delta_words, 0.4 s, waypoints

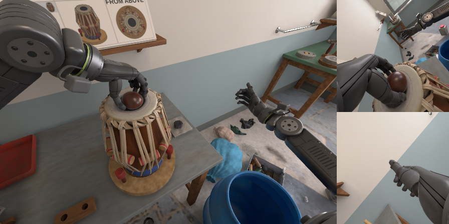R 271 348 465, -91 0 41, 41 0 91, 0, tips 54 80 67, 19 68 88, 4 70 93, -11 66 89, -27 57 76. L -88 218 281, 10 99 9, -71 13 -69, 48, tips 14 -8 104, 18 -69 105, 3 -68 105, -12 -61 102, -23 -63 92. Base. Head -14 43. Camera 1289, 0 68 73, 100 0 0

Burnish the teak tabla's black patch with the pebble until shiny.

R up 1 near 1 tipaway 0t499500500i500499500m500500500r500500501l500500500 L left 1 up 1 tipaway 0 open 8t499503500i499496500m500495500r501487500l500488500 B500500500
